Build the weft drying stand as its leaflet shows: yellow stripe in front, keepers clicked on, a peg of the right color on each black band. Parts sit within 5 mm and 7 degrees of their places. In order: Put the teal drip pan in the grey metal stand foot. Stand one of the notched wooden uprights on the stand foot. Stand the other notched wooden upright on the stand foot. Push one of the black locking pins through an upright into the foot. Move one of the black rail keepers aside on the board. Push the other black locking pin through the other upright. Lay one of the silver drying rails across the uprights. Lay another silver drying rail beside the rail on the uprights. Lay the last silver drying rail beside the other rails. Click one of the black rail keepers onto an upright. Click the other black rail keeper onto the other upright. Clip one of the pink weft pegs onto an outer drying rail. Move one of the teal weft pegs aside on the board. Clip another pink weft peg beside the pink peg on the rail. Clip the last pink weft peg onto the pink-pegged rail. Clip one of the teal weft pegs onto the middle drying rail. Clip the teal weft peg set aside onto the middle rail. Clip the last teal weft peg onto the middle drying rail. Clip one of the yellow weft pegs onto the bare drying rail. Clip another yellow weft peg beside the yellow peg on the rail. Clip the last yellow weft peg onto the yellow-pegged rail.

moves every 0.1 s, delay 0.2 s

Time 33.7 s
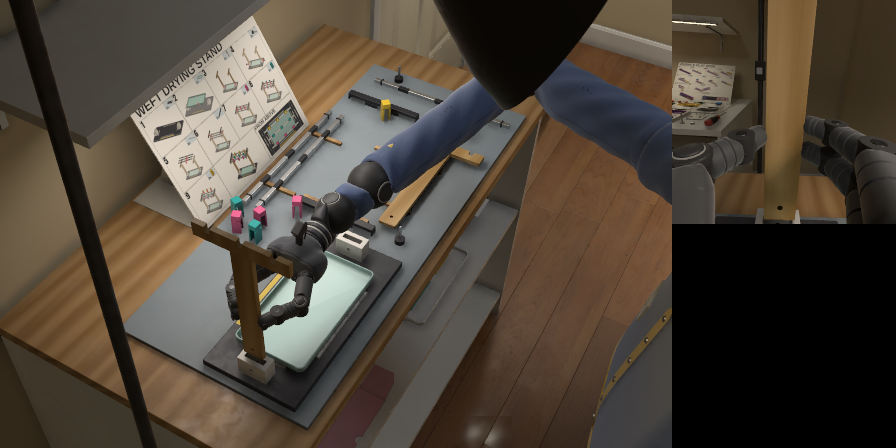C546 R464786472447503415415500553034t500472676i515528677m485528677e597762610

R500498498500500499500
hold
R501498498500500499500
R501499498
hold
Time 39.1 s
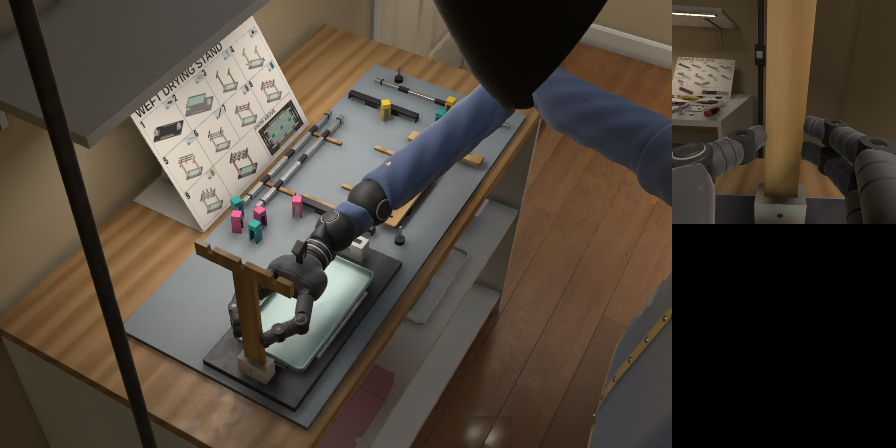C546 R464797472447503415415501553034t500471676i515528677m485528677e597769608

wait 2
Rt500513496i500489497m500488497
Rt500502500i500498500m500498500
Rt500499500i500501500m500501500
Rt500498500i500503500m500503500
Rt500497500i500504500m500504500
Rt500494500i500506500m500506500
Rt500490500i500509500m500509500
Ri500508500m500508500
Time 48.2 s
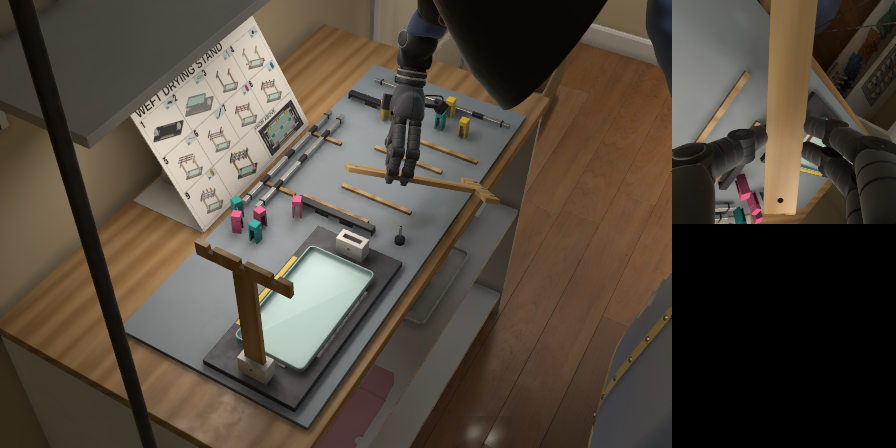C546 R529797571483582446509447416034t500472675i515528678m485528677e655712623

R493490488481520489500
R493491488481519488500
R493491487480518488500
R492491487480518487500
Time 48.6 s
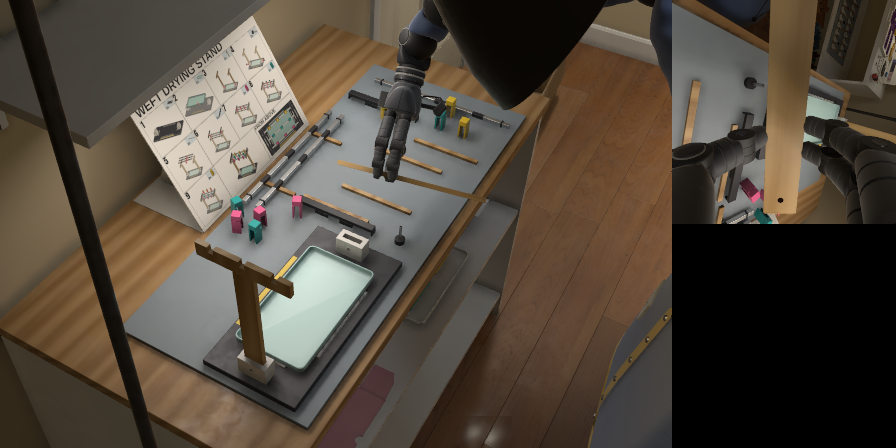C546 R525793567476569432476428435034t500472675i515528678m485528677e659720624

R492492487480517487500
R492493487480516486500e511518502
R493494487479515486500e511518500
R492495487479514485500e508520500
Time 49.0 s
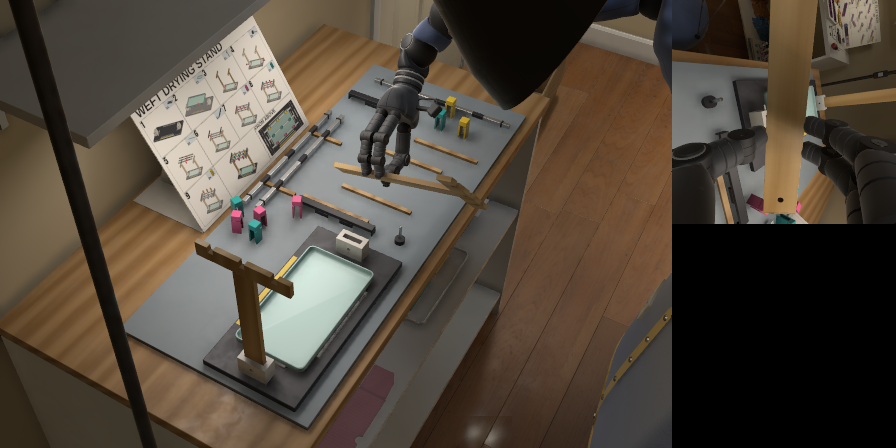C546 R521789562468554422448421467034t500472675i515528678m485528677e663728625

R492496487479514485500e509522500
R492496486478513484500e507519500
R492497485478512484500
R491499485478511484500
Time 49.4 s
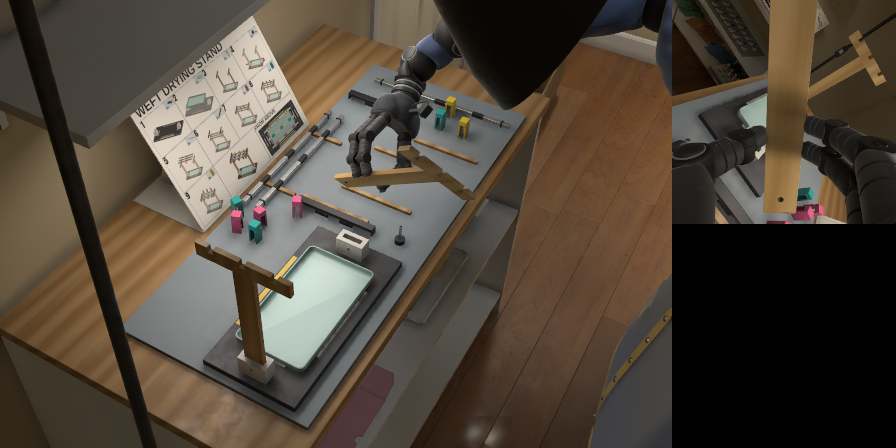C546 R518786557462537416428431502034t500472675i515528678m485528677e667735625

R491501485478510483500
R491502484477509483500
R491503483478509484500t500522492i500481494
R492505485480507485500
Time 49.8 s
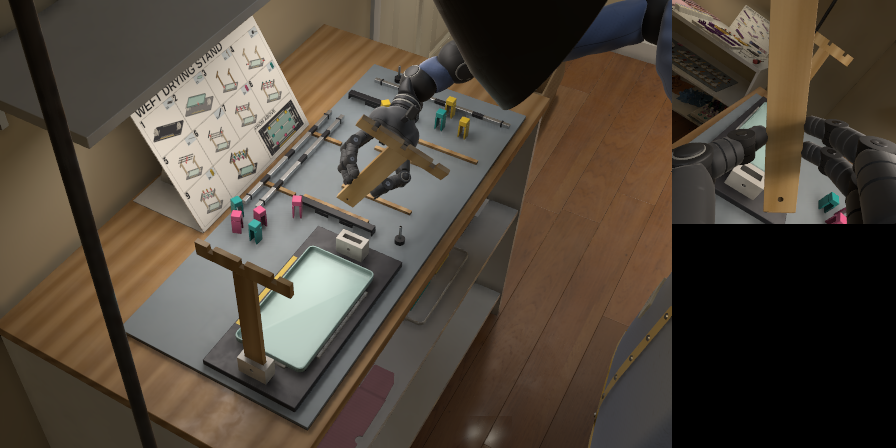C546 R513786551455521413416456533034t500472675i515528678m485528677e667742625

R493505488481506487500e496518499
R495506492485505490500e496513499
R498504495490503493500
R500501497494502496500
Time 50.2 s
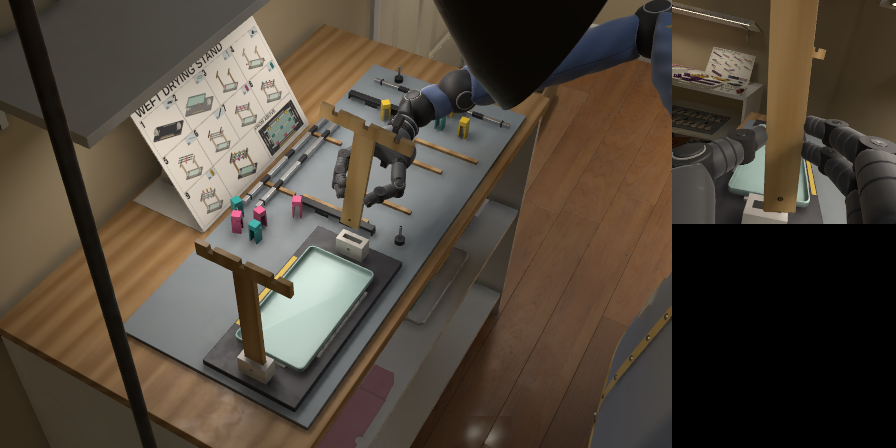C546 R509788545449504414414491551034t500472675i515528678m485528677e666751624

hold
hold
hold
R501501498500500501500
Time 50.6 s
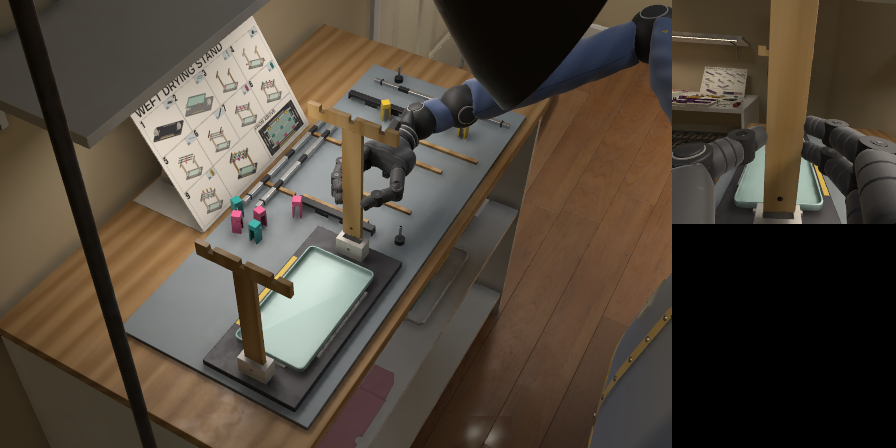C546 R509789545447500415415499553034t500472675i515528678m485528677e666752624

R501504498
R501505498499500501500
R501504498
R501504498
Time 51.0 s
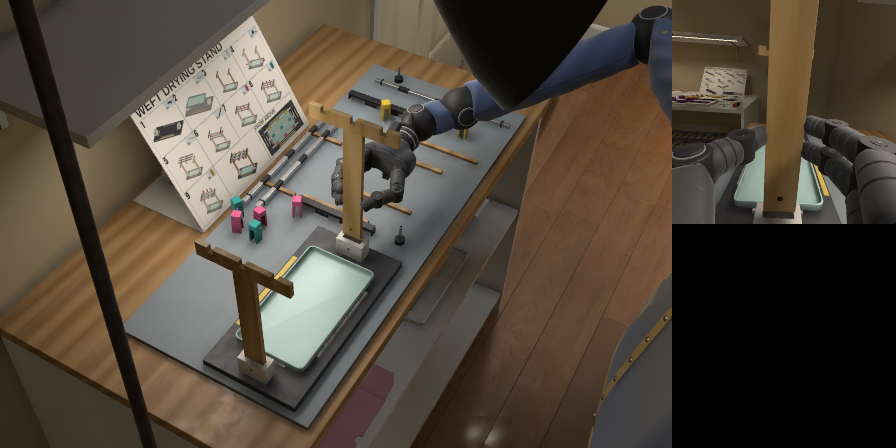C546 R509790545447500415415499553034t500472675i515528678m485528677e666753624

R501504498
R500504498
R500504499
R500504499
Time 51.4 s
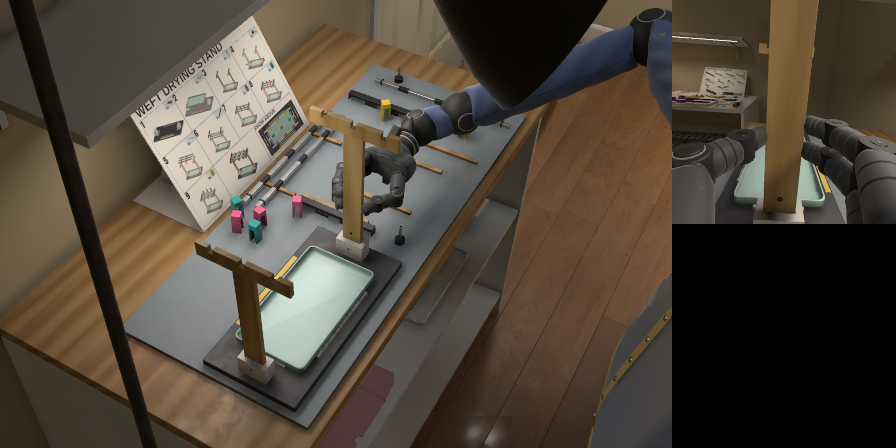C546 R509792545447499415415499553034t500472675i515528678m485528677e665754624

R501505498
R501505498
R501504499
R500504499
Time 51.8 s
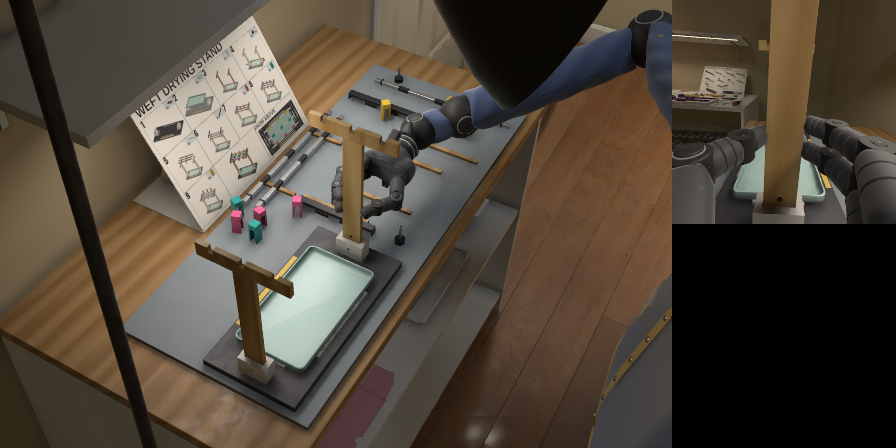C546 R509795545447499415415499553034t500472676i515528678m485528677e665755624

R500504498
R501504498
R501504499
R500504499
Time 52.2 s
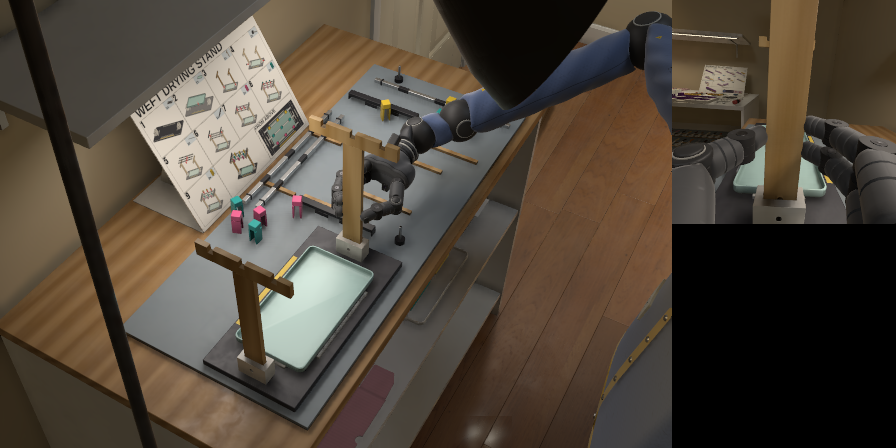C546 R509797545447499415415499553034t500472676i515528678m485528677e664756624

R500504498
R500504498
R501505499
R501505499
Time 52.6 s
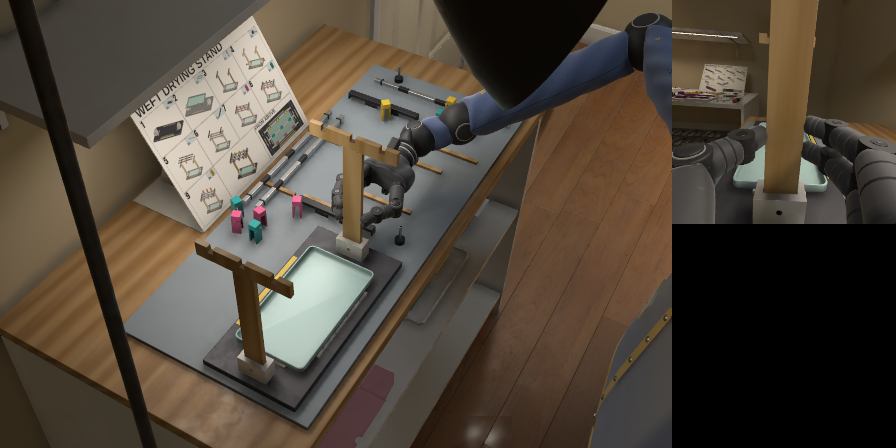C546 R509800545447499415415499553034t500472676i515528678m485528677e664757624

R500503498
R500498499
R500498499
hold
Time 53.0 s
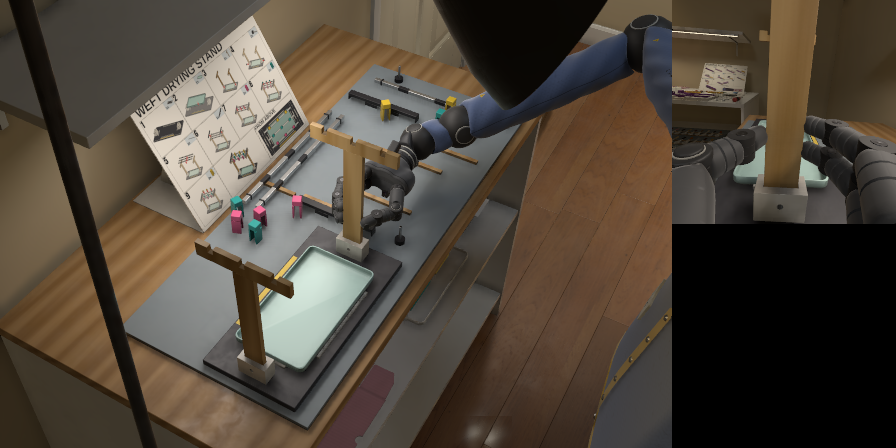C546 R509801545447498415415498553034t500472676i515528678m485528677e663758624

hold
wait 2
Rt500521493m500482495
R500499498t500510497i500491497m500491498
Rt500499500i500500501m500500501
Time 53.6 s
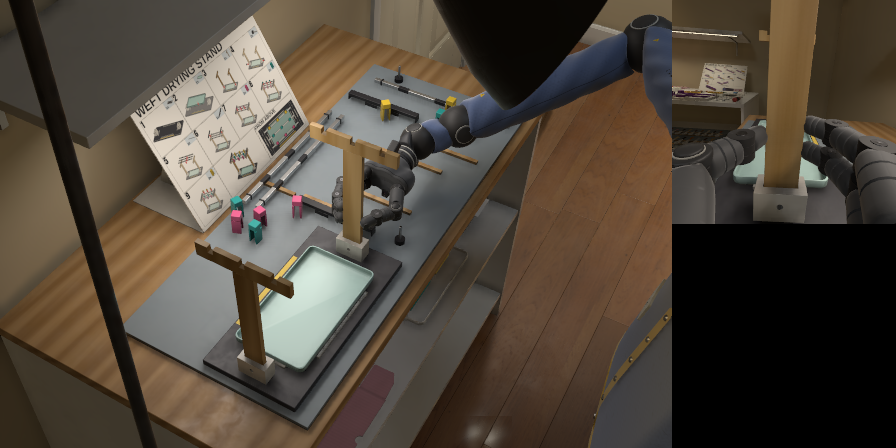C546 R509801545447499415415499553034t500472676i515528678m485528677e663758624

Rt500499500i500502500m500502500
Rt500498500i500503500m500503500
Rt500497499i500504499m500504499
Rt500491500i500509500m500509500
Rt500490500i500509500m500509500
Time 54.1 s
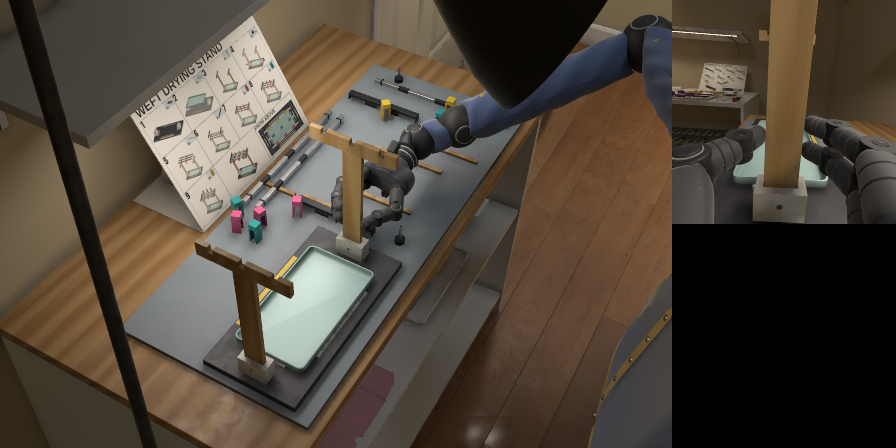C546 R509801545447499415415499553040t500469676i515531678m485531678e663758624

Rt500492501
hold
hold
hold
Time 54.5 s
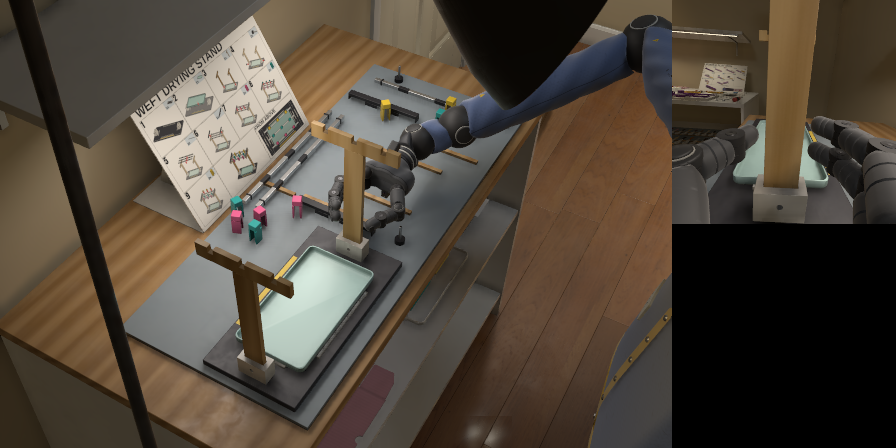C546 R509801545447499415415499553058t500459676i515540678m485539678e663758624

hold
hold
hold
hold
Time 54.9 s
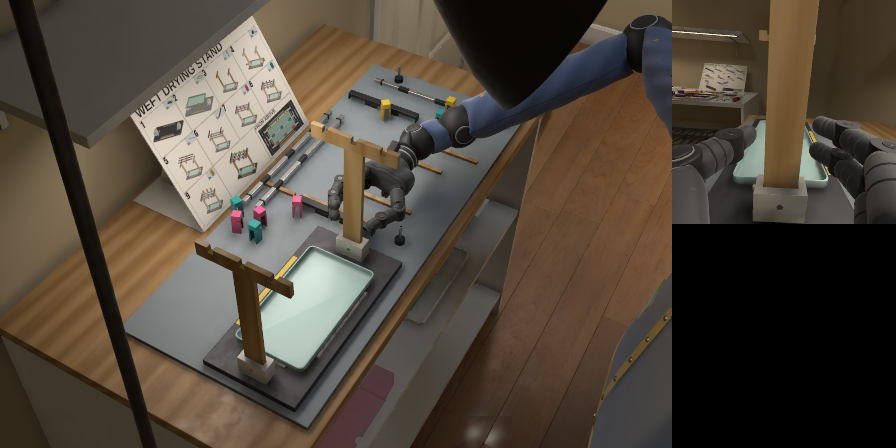C546 R509801545447499415415499553059t500458676i515540678m485540678e663758624

R502499500t500501500
R506499508t500509500i500491500m500491500
R511499515t500512500i500488500m500489500
R513498517504497501500t500512500i500488500m500489500
R514497512508494501500t500512500i500489500m500489500
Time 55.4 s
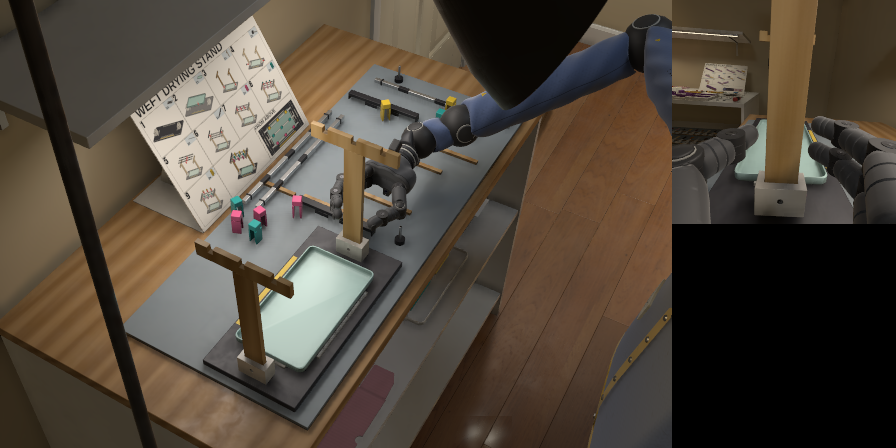C546 R510802547447499415415499553051t500463677i515536678m485536678e665758624

R517494505513491502500t500503499i500499500m500499500
R522492499517488502500t500510497i500492498m500493498
R524490495519487502500t500503500i500496500m500496500
R524489492520487502500t500502501m500497501
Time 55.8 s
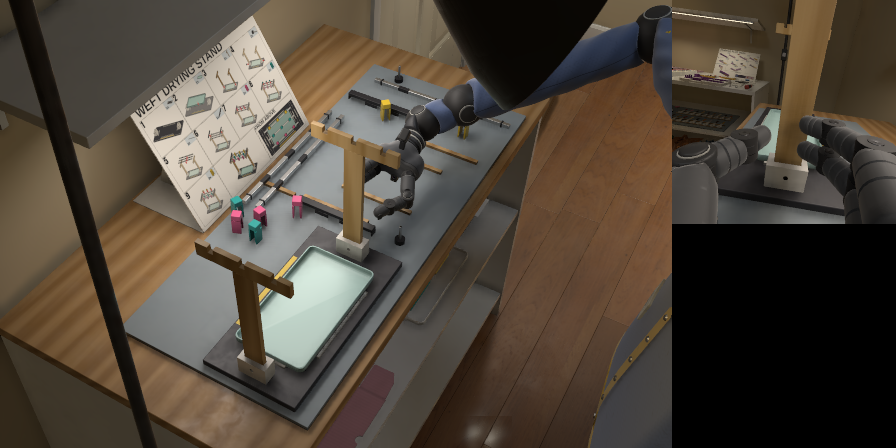C546 R517801551455509411411490544030t500474676i515526678m485527678e668753624

R523490490521487502500m500498501
R521490489522486502500t500506498i500495499m500496499
R520491488524485502500t500500501i500499500m500499500
R519491487526484502500t500499501
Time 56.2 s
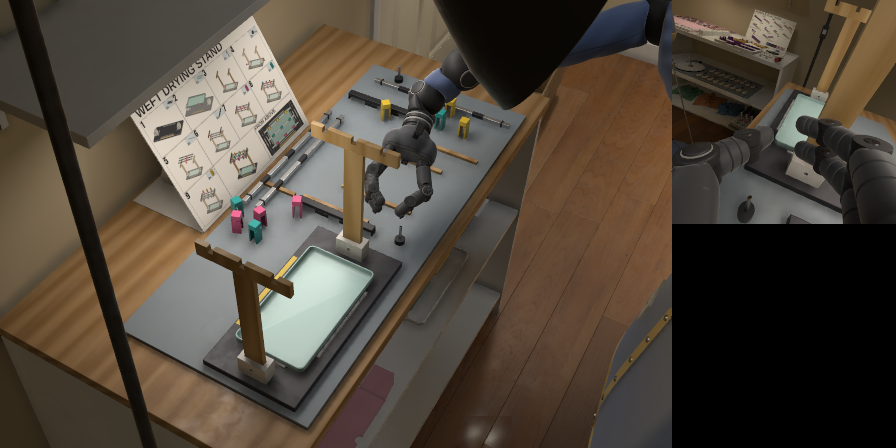C546 R528798548469533411406477524022t500477676i515522678m485522678e669742625

R518492487527484502500i500502501m500501501
R516493489528483502500
R514495490528483502500
R512497491528483502500e463463496
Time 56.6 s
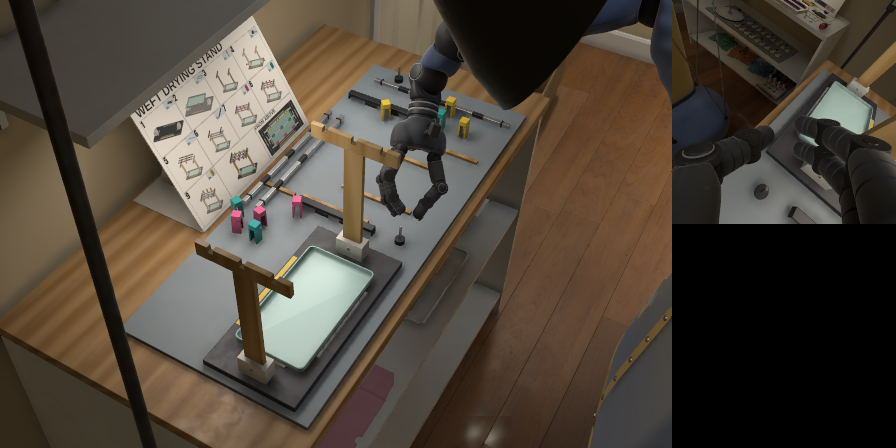C546 R536796544485562423405470495021t500478677i515521678m485522678e662731625

R510499492528484503500
R508501494528484503500
R507503495528484503500
R504506496528484504500
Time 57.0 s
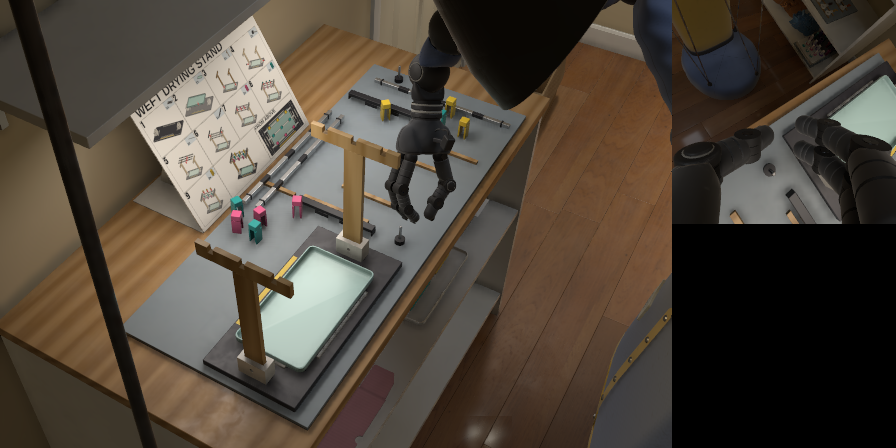C546 R541797542496589454412476459022t500478677i515521678m485522678e645714623

R502508497528484504500e455469486
R500510498527484504500e453460480
R498513499527484505500e452445471
R496515501526485505500e451444466
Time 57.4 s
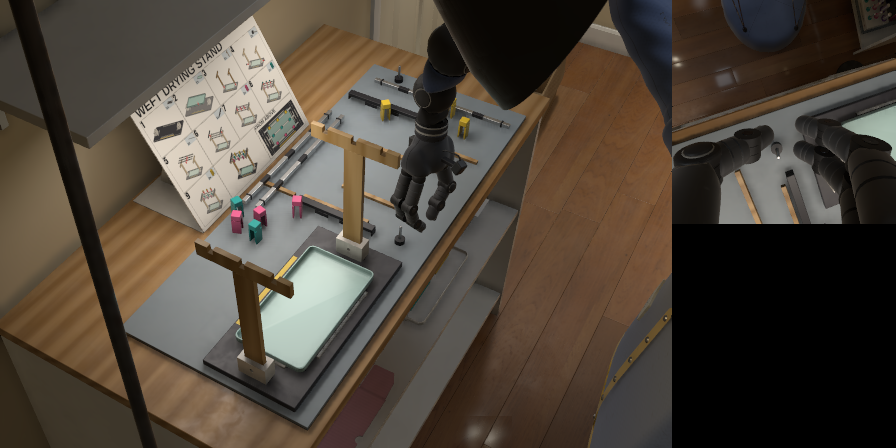C546 R542800542498599486423489437022t500478677i515521678m485522678e632705619

R495515502525486505500e448460466
R492516504524487504500e443479468
R490519506524487504500e437492466
R490518505522488503500e439493464
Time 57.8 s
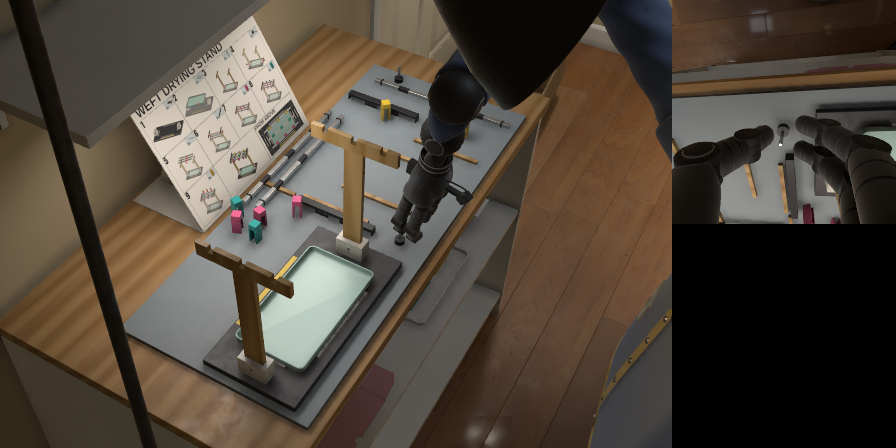C546 R540807544491597520438510422022t500478677i515521678m485522678e611684606

R493514502517490502500e450487463
R496507500511494502500e467485470
R500502499e485492485
Re496499497
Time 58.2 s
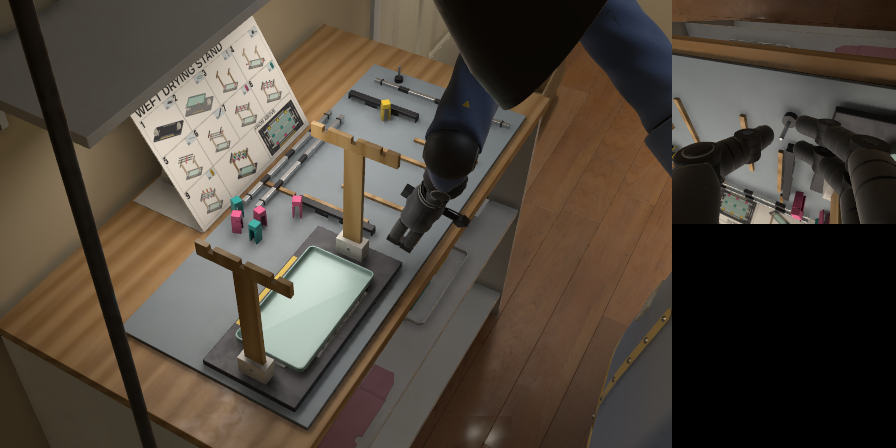C546 R535815547482588545450531419022t500478677i515521678m485522678e584677589

hold
hold
R499499498501500500500
hold
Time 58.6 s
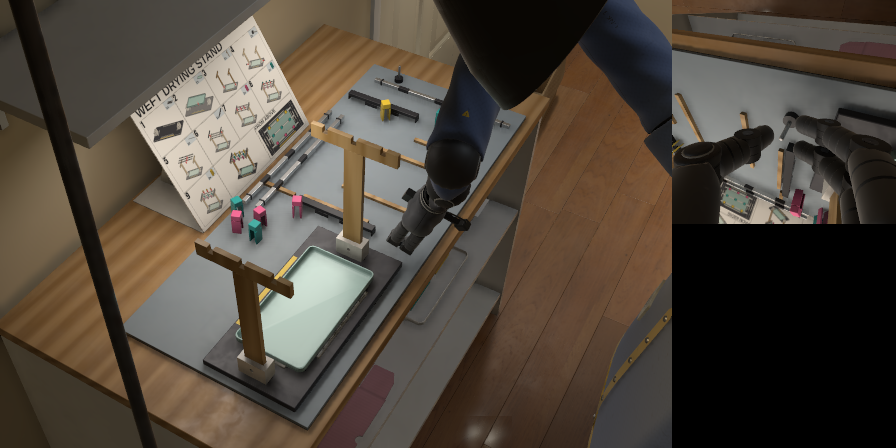C546 R536815548482587546450532419022t500478677i515521678m485522678e583676587

hold
R500504503e503498501
R500510506e501494497
R499511506e500498499
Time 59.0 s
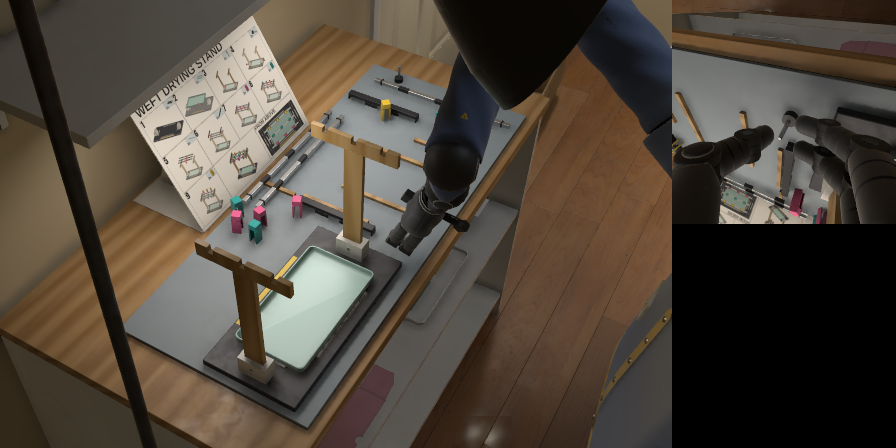C546 R535815548482587546450532420022t500478677i515521678m485522678e581676586

R499508504
R500504502
hold
hold
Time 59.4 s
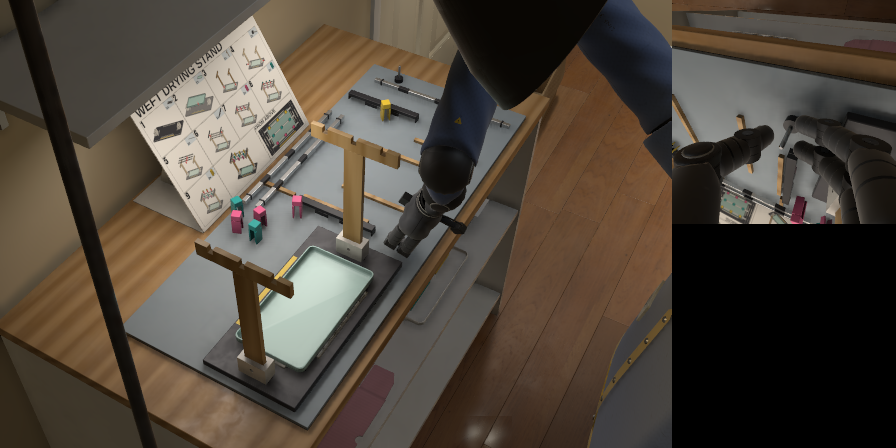C546 R535820551482587546450533420022t500478677i515521678m485522678e581675585

hold
Rt500505500i500496500m500496500
Rt500506500i500495500m500495500
Rt500506500i500495500m500495500
Rt500506500i500495500m500495500
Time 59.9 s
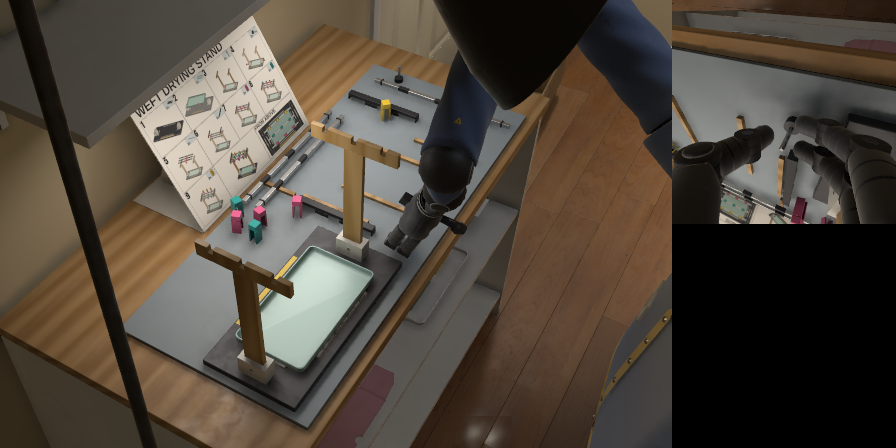C546 R535820551482587546450532420020t500478677i515521678m485521678e581675585

Rt500506500i500495500m500495500
Rt500506500i500495500m500495500
Rt500506500i500495500m500495500
Ri500495500m500495500
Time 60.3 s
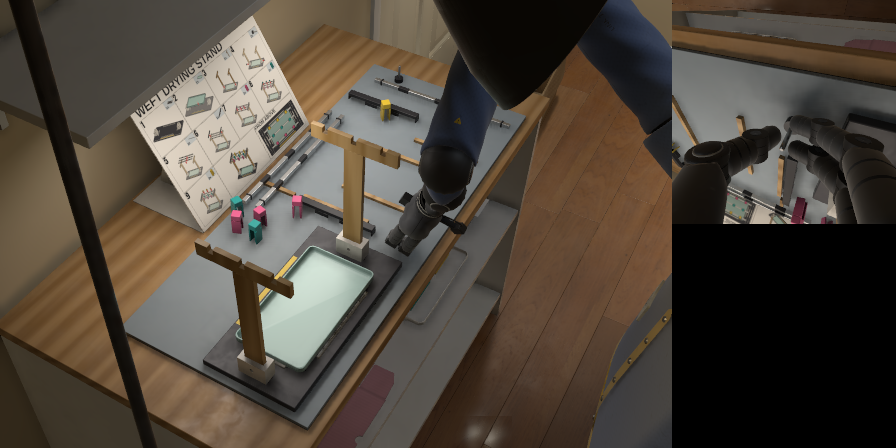C546 R535820551482587546450532420006t500486677i515514678m485515678e581675585

Rt500501500i500498500m500499500
Rt500503498i500498499m500497498
Rt500506496i500497498m500495497
Rt500508496i500496498m500493497
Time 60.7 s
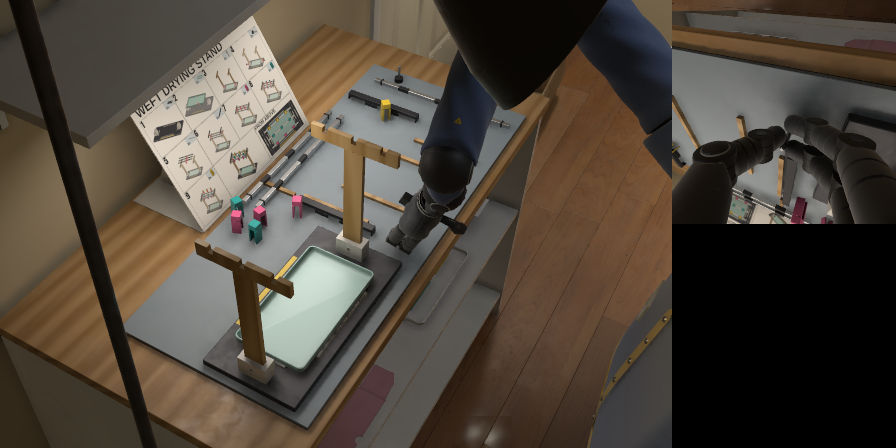C546 R535820551482587546450532420000t500490677i515509678m485512679e581675585

hold
R500498498
R500494499498499500500t500505498
R500491501496499500500
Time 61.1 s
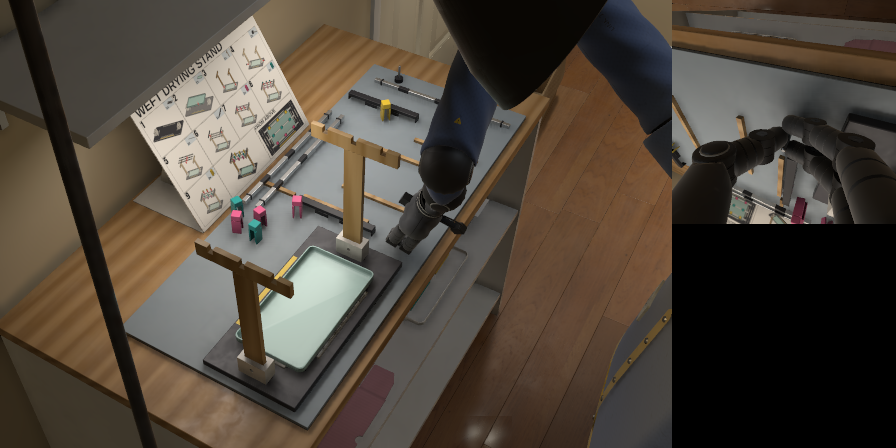C546 R535820551482587546450532420000t500493676i515507677m485512678e581675585

R501491504493500501500
R501494505490500501500
R500495507488499500500
R499495507487498499500
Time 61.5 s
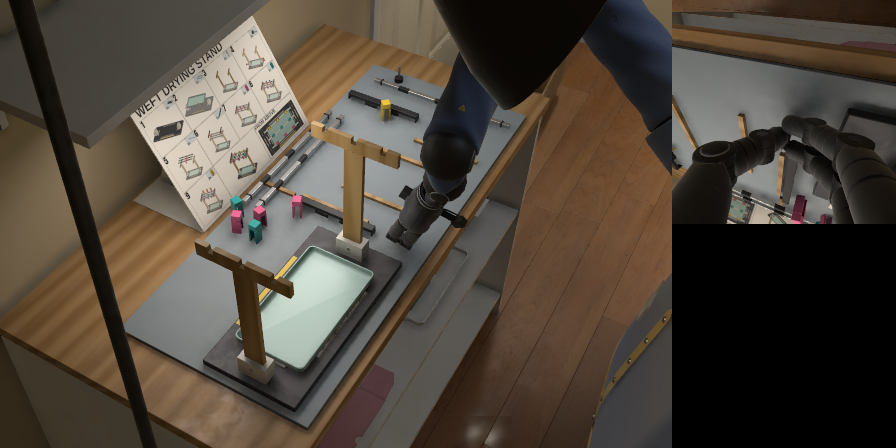C546 R535818551481589541451528418000t500493676i515507677m485512678e589675591

R498496506486499498500e552526536
R497497506486499498500e548535534
R496499507486499497500e543533529
R496499507485499496500
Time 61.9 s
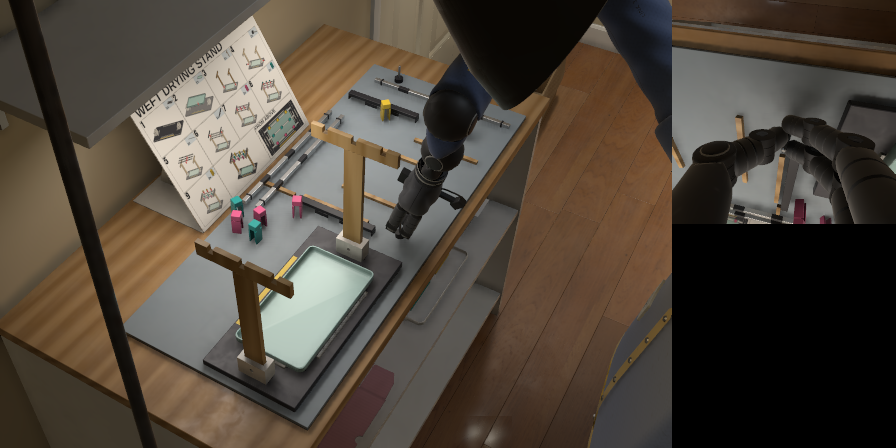C546 R534816554482596521452511413000t500493676i515507677m485512678e614686608

R496499506485499495500
R496499506485498494500
R496500505486498494500
R497501506486499494500m500492497e511522509
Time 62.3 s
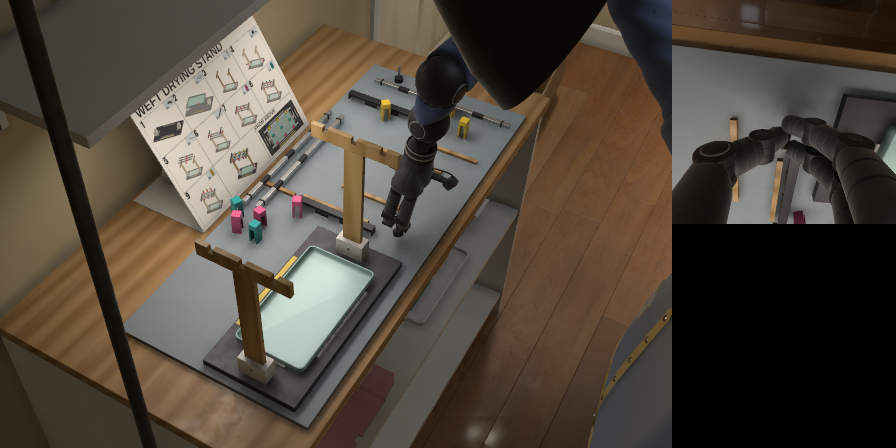C546 R533816557487599503454497411000t500493676i515507677m485512678e624692614

R497502505486499493500e507527510
R498502505486499493500e502523507
R498502505487500493500e497515503
R498502504488500493500
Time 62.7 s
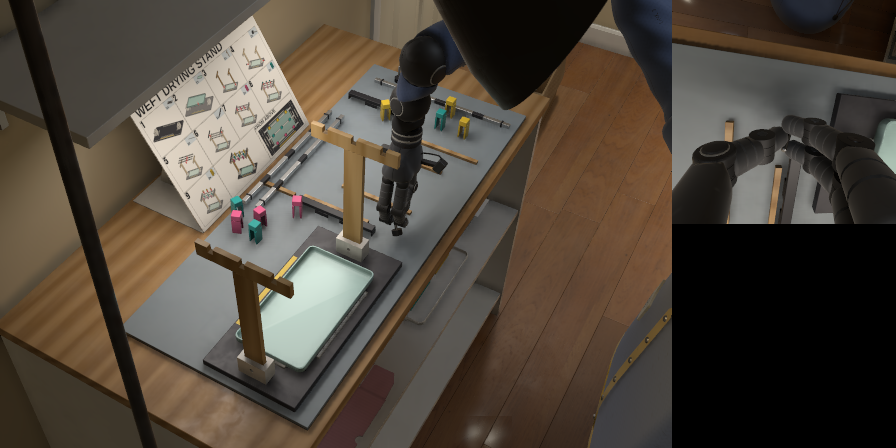C546 R531817560497598482455483413000t500493676i515507677m485511678e629700617

R498503504488499493500
R498503504488499493500
R498503503489500493500
R499502503489500493500
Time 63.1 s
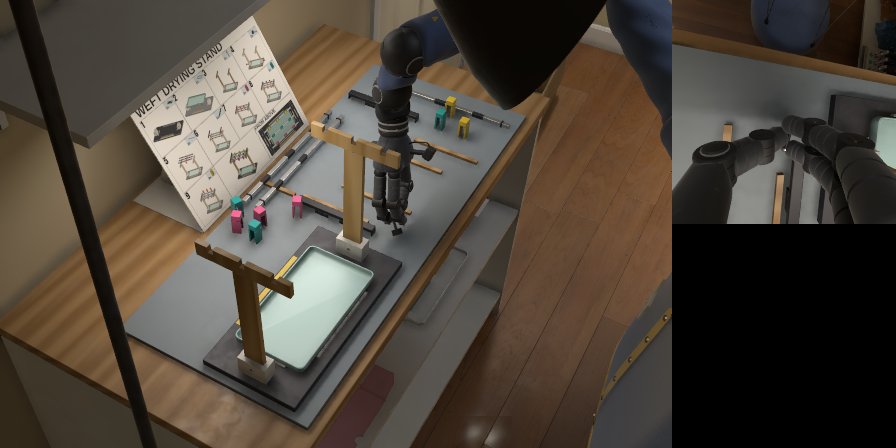C546 R531819562508592462453470417000t500493676i515507677m485511678e625706618

R499503503489499494500
R499503503489499494500
R499503501490500494500
R499503500492500495500
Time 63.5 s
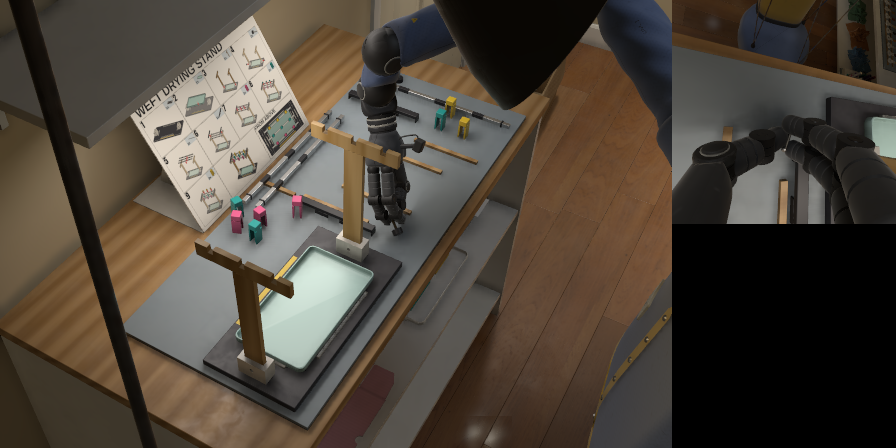C546 R530820563516585449451462422000t500493676i515507677m485511678e621709618

R501504500495500497500
R501505499
R501504499
R501501498
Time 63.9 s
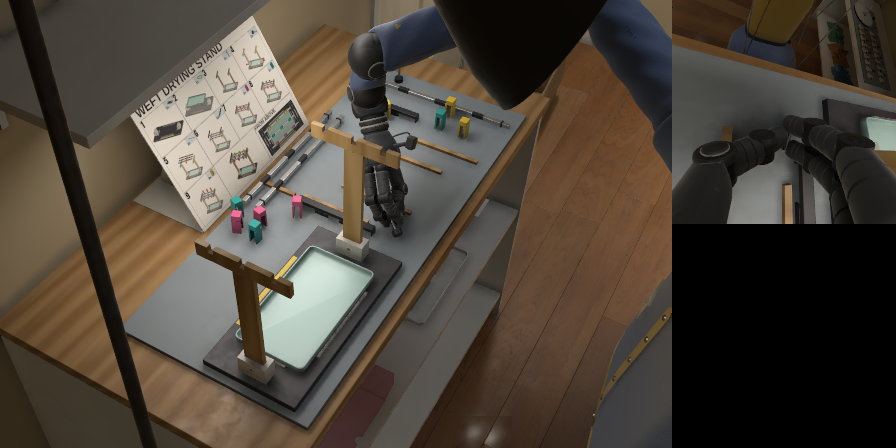C546 R530822564521576439448456427000t500493676i515507677m485511678e616712617

hold
hold
Rt500503499m500494497
Rt500501500i500499500m500498499
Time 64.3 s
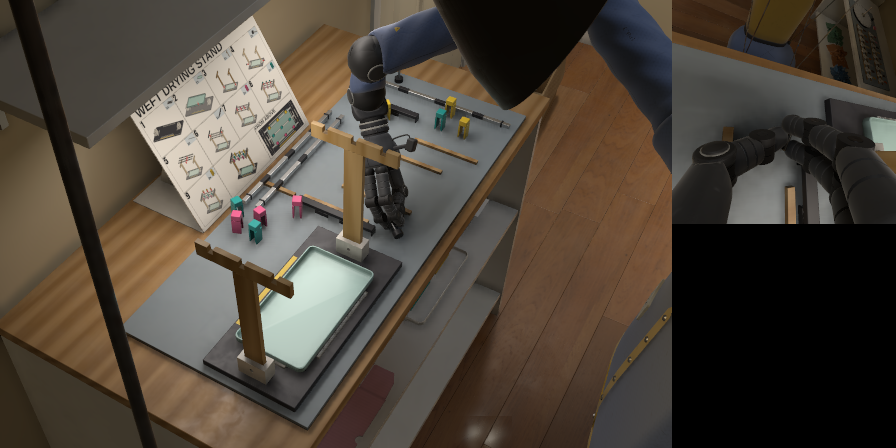C546 R530823564521576439448456427000t500493676i515507677m485511678e616713617

Rt500499500i500501500m500501500
Rt500498500i500503500m500502500
Rt500497500i500504500m500503500
Rt500496500i500505500m500504500
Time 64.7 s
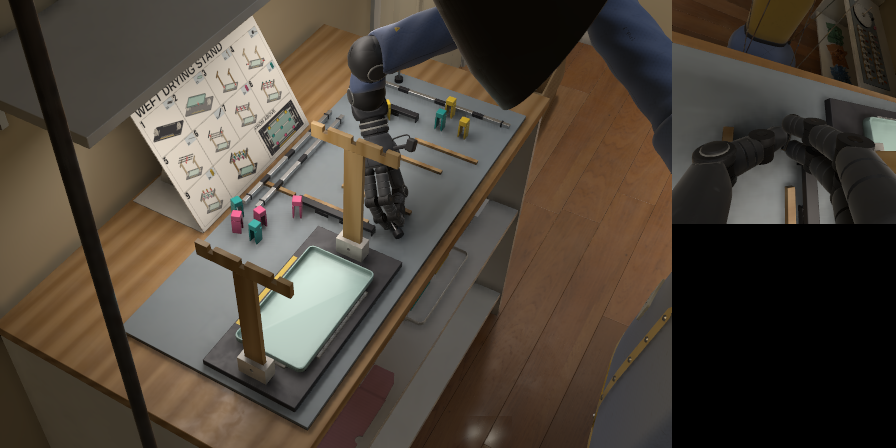C546 R530823564521576439448456427000t500491676i515508677m485513678e616713617

Rt500492500i500506501m500506500
Ri500506501m500502500
hold
hold
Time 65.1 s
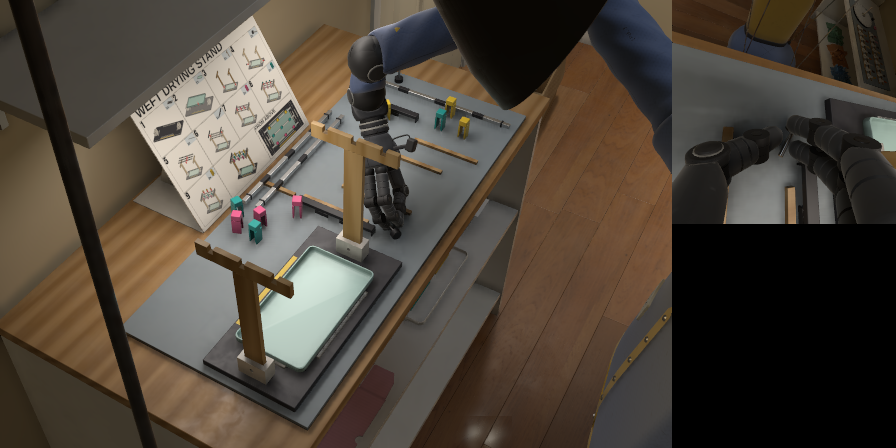C546 R530823564521577439448456427007t500485676i515513677m485517678e616713617

hold
Ri500501500
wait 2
R499493503501500500500t500491500i500509500m500508500
R497487506503501500500m500509500e499490498
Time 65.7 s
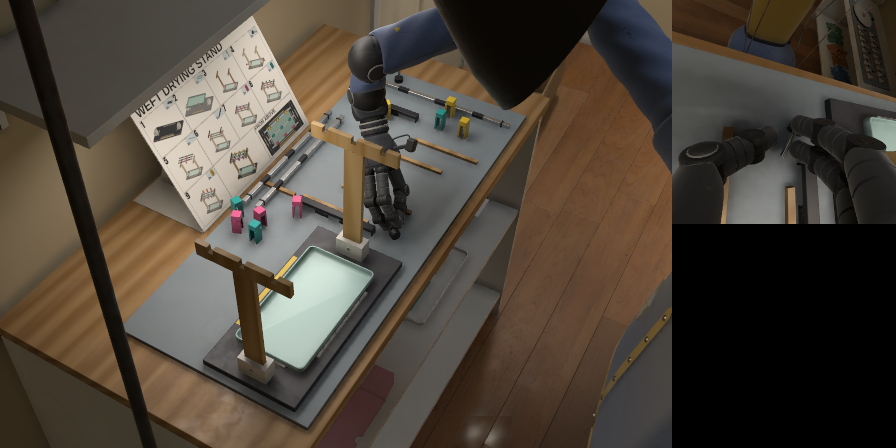C546 R530823564521577439448456427012t500482676i515517678m485517678e616713617

R499484500508503502500e508488500
R502485492514506503500e518489503
R505486487519509504500m500501500e521489503
R505487485522510504500
